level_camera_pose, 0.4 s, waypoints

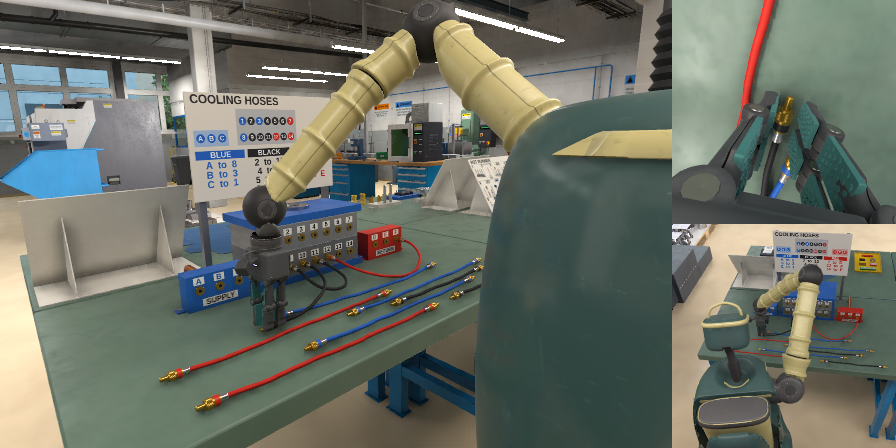R -151 361 789, -2 100 -3, -70 0 72, 22. Base. Camera 391, -1 21 98, 100 3 0
R462590447498600497430500572022 B500500500

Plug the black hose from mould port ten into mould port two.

R463594448497600497431500572022
